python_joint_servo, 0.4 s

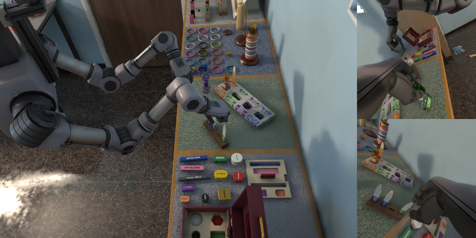R joints 33 -9 95 -8 -90 -1, 620 -217 188, 3 1 -100, 100 0 3, 18, tips 15 30 124, 22 63 125, 5 64 125, -11 40 66, -27 38 60. L joints 39 -9 81 39 -107 -65, 575 64 146, 1 -14 -99, -6 99 -15, 13, tips 15 -32 124, 22 -60 125, 5 -61 125, -11 -55 122, -30 -56 110. Torso joints 461. Base. Camera 303 -876 1083, 15 62 -77, 93 -36 -11
right.servo_j([0.574, -0.151, 1.662, -0.141, -1.563, -0.011])
right.gripper.move(0.018)
right.move_thumb(0.015, 0.030, 0.124)
right.move_index(0.022, 0.063, 0.125)
right.move_middle(0.005, 0.064, 0.125)
right.move_ring(-0.011, 0.040, 0.066)
right.move_little(-0.027, 0.038, 0.060)
left.servo_j([0.673, -0.161, 1.416, 0.688, -1.867, -1.128])
left.gripper.move(0.013)
left.move_thumb(0.015, -0.032, 0.124)
left.move_index(0.022, -0.060, 0.125)
left.move_middle(0.005, -0.061, 0.125)
left.move_ring(-0.011, -0.055, 0.122)
left.move_little(-0.030, -0.056, 0.110)
torso.move(0.461)
base.move(0.000, 0.000, 0.000)

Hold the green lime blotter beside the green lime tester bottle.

right.servo_j([0.573, -0.153, 1.662, -0.141, -1.560, -0.010])
right.move_little(-0.027, 0.038, 0.059)
left.servo_j([0.674, -0.160, 1.415, 0.687, -1.869, -1.129])
left.gripper.move(0.000)
left.move_thumb(0.018, -0.055, 0.116)
left.move_index(0.021, -0.048, 0.121)
left.move_middle(0.005, -0.050, 0.121)
left.move_ring(-0.012, -0.055, 0.122)
base.move(0.017, -0.063, 0.114)
